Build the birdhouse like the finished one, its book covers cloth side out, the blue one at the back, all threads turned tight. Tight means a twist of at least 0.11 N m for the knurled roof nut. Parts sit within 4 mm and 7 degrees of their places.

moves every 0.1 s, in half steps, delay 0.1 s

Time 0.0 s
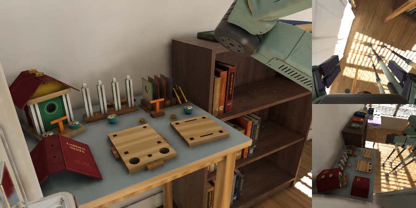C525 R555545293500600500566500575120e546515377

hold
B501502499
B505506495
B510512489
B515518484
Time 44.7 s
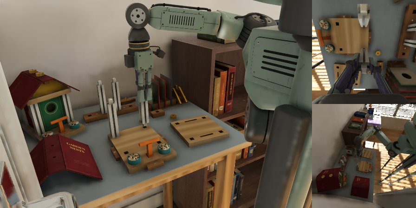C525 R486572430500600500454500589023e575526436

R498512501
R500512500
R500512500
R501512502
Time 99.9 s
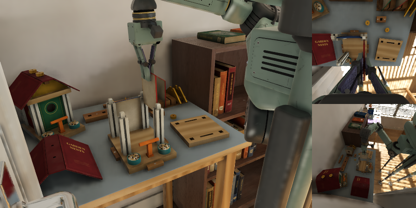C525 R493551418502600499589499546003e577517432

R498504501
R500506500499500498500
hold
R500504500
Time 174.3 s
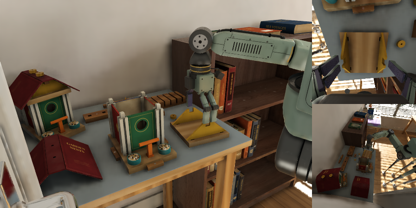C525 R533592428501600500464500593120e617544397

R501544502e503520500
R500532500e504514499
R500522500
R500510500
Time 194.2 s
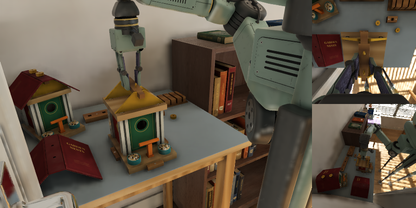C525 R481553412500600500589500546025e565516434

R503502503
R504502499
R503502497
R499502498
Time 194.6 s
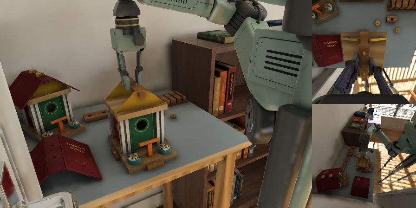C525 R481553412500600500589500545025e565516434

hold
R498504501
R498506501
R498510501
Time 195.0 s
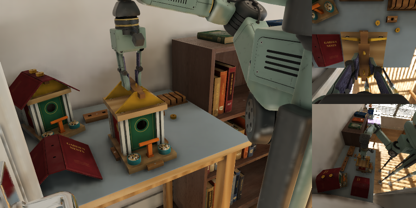C525 R481554411500600499589500545025e565516434

R498514501
R498514501
R500510500
hold
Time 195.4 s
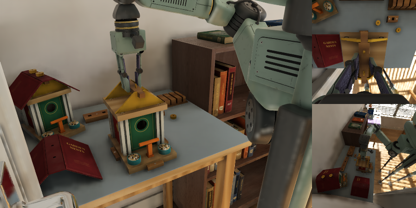C525 R481555412500600499589500545025e565517435

R500506500
hold
R500506500500500500512
R500504500
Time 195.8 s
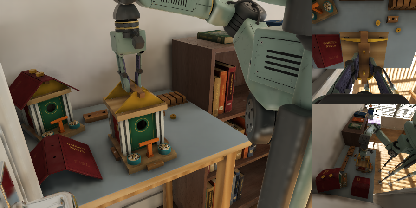C525 R481555412500600500589500545025e565517435

R500502500
R500496500503500500500
R502486499
R500464500
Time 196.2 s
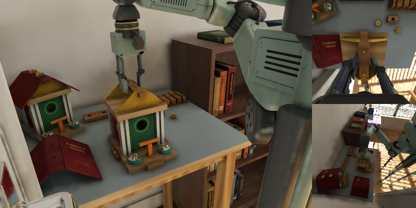C525 R481555412500600500589500545037e565517435

R500446500
R500448500e497474487
R500464500e496480490
R500484500e499490496
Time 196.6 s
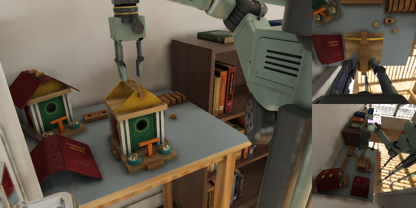C525 R481545412500600500589500545037e564513433

hold
hold
hold
B498501500
B488503500
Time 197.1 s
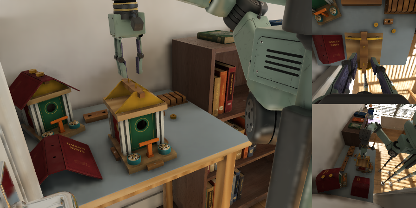C525 R481544412500600500589500545037e564512432

B473507500
B458510500
B448513500
B446513500
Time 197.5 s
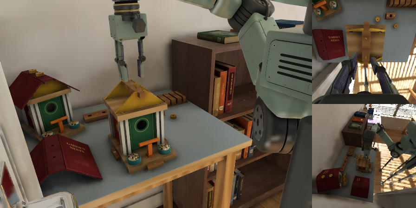C525 R484544399500600500589500545037e568512417

B448513500
B458511500
B470508500
B486503500
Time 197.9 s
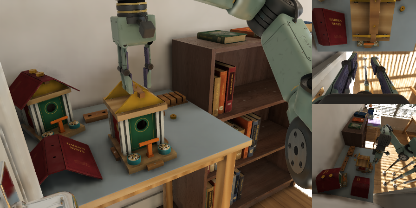C525 R489544378500600501589500545037e572512398

hold
hold
hold
hold
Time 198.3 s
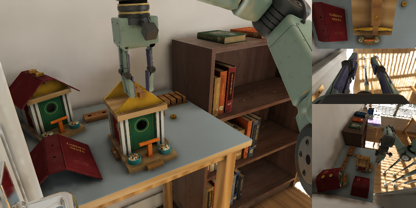C525 R489544377500600501589500545037e573512397

hold
hold
R477518488499504514479
R449536475498508531500
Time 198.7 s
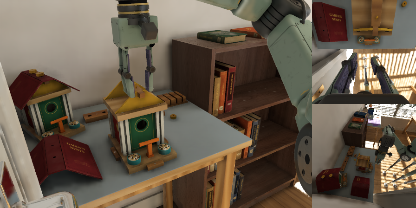C525 R488546376496600500590503544036e573513398

R422556465500510545500e504554526
R404566456499514557500e493582535
R393572450500514564500e491586532
R392574448501514565500
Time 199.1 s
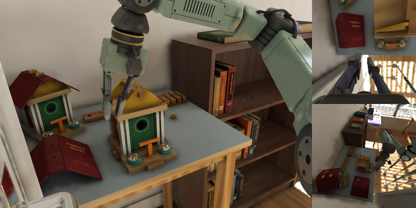C525 R469559367461592502586536536016e572526404

R396570450503514564500
R403564452504514560500
R414562456505510554500
R429558461505508546500
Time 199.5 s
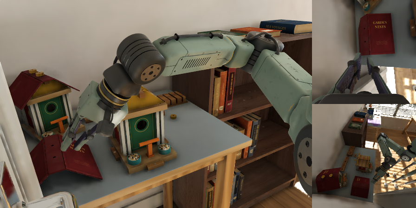C525 R450572359430571510570565530016e567536406

R454546474503506531500
R476532484502502517500
R492518494501500507500e492518499
hold
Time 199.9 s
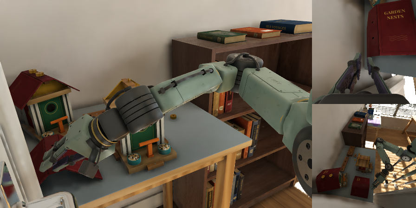C525 R442581354418556514557576530016e558549407

hold
hold
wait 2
R493520501
R486540502500502500500
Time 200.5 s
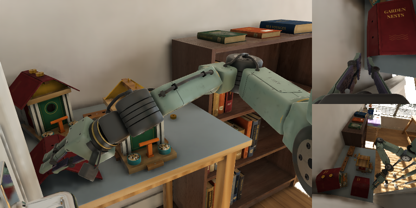C525 R441582354418556514557576530016e557550407

R474548504e479532500
R466542506
R461536507
R461532507
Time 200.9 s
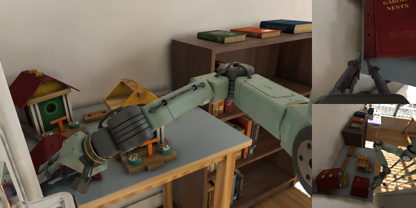C525 R434591355418556514557576529016e552557407

R470520505e482510497
R480514504e487504498
R489506502e490500498
hold
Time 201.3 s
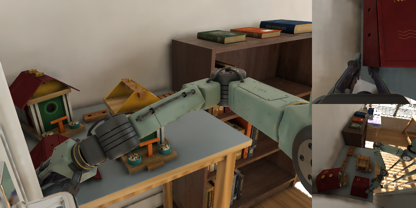C525 R430595356418556514557576530016e548558406

R500498500
hold
hold
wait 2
R500500500500500500484
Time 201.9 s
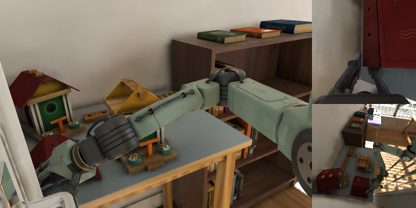C525 R429595356418556514557576530016e548558406

hold
hold
hold
hold
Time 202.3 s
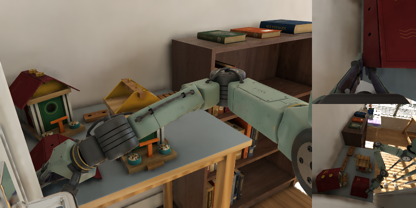C525 R429595356418556514557577530004e548558406

hold
R500498500
R500492500
R504468502
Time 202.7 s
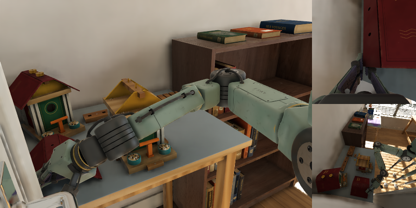C525 R429594356418556514557577529004e549558406

R511432506
R519398513e528428505
R526380517e535414501
R530372519e544418499
